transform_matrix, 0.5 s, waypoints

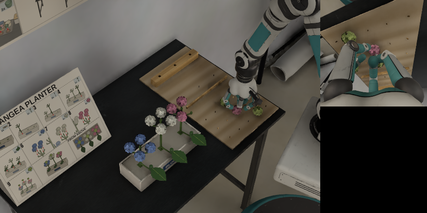R 408 -133 65, 0 1 -100, 100 4 0, 36, tips 0 -24 147, -10 6 124, 18 25 147, 13 -18 98, -29 -9 147. Base. Camera 37 1121 1545, 32 -56 -76, -87 -49 0
matrix: -0.040 0.999 -0.003 0.408 0.999 0.041 0.005 -0.133 0.005 -0.003 -1.000 0.065; gripper: 0.036; thumb: 0.000 -0.024 0.147; index: -0.010 0.006 0.124; middle: 0.018 0.025 0.147; ring: 0.013 -0.018 0.098; little: -0.029 -0.009 0.147
base: 0.000 0.000 0.000

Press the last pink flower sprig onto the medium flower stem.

matrix: -0.048 0.999 -0.001 0.411 0.999 0.048 -0.002 -0.133 -0.002 -0.001 -1.000 0.038; gripper: 0.035; index: -0.011 0.006 0.122; ring: 0.012 -0.017 0.101
